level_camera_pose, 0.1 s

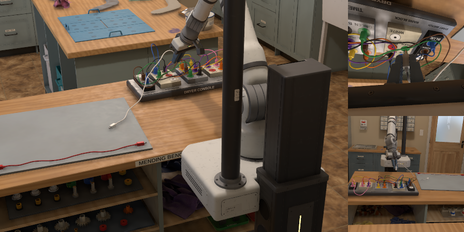R -10 770 2106, -37 84 41, -74 0 -67, 11. Base. Camera 937, -1 44 90, 100 2 0
R497693776463584541426500433011 B500500500

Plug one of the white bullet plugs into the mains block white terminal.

R496693777463583542425499434000
